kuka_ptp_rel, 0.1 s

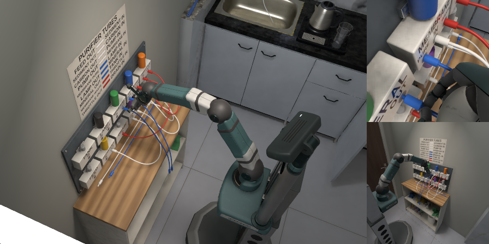R joints 9 31 79 47 94, 715 -69 1083, 44 54 -72, 6 -82 -58, 0, tips 18 38 106, 19 53 108, 6 45 62. Torso joints 625. Base. Camera 115 889 2517, 18 -57 -80, -92 -38 6

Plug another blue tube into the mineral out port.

PTP_REL {A1 -0.05, A2 0.56, A3 -0.90, A4 0.36, A5 0.04}
SET_thumb({thumb_x -1.0, thumb_y -0.9, thumb_z 0.0})
